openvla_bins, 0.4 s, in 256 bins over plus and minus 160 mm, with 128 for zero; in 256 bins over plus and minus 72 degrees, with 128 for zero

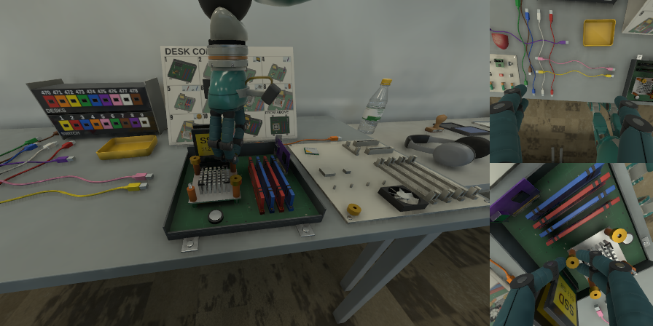R -25 -21 331, 0 84 55, -37 51 -78, 14, tips 0 -16 146, 12 15 146, -12 15 147. L -425 -206 175, -1 84 54, 99 -7 12, 126, tips 0 75 145, 12 -74 147, -12 -74 147. Base. Head -8 33. Camera 235, 0 -84 -54

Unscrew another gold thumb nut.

129 129 127 128 199 175 39 128 127 127 128 128 128 128 129 128 128 128 128 128 128 128 255 128 128 128 128 128 128 128 128 128 128 128 128 128 128
